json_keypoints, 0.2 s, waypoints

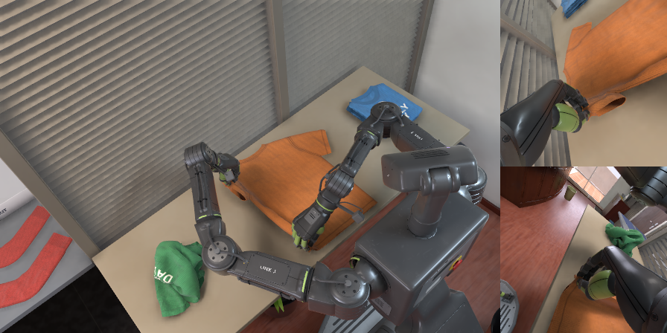R 267 129 46, -1 11 -99, 8 99 11, 0, tips 15 43 122, 20 57 125, 5 56 124, -13 52 122, -27 54 109. L 583 180 93, 1 16 -99, -18 97 16, 0, tips 16 -47 121, 21 -60 125, 4 -57 124, -12 -54 121, -28 -56 109. Base. Camera -206 561 1290, 52 -31 -79, -63 -77 -12
{"right": {"points": [267.9, 115.7, 165.8, 266.2, 119.0, 45.4, 267.8, 138.8, 47.6], "thumb": [15.5, 42.8, 122.2], "index": [20.5, 57.0, 125.4], "middle": [4.7, 56.3, 124.2], "ring": [-12.5, 51.9, 121.8], "little": [-27.1, 53.8, 109.2]}, "left": {"points": [582.6, 159.8, 211.5, 581.7, 189.3, 94.8, 585.2, 169.8, 91.6], "thumb": [16.1, -46.8, 121.0], "index": [21.3, -60.0, 125.2], "middle": [4.3, -56.6, 123.8], "ring": [-12.5, -53.8, 121.5], "little": [-28.0, -55.9, 109.3]}, "base": [0.0, 0.0, 0.000]}

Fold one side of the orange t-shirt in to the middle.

{"right": {"points": [267.5, 97.8, 176.2, 265.4, 104.5, 55.9, 267.0, 124.3, 58.7], "thumb": [18.3, 65.5, 111.1], "index": [19.8, 40.6, 118.3], "middle": [4.2, 50.9, 121.3], "ring": [-12.5, 52.4, 121.7], "little": [-27.5, 54.5, 109.3]}, "left": {"points": [582.5, 112.8, 233.7, 581.5, 147.2, 118.3, 584.9, 127.9, 114.2], "thumb": [18.1, -64.3, 112.1], "index": [20.6, -43.9, 118.9], "middle": [4.7, -51.4, 121.5], "ring": [-12.5, -54.2, 121.5], "little": [-27.9, -56.8, 109.3]}, "base": [-0.2, -0.6, 0.000]}
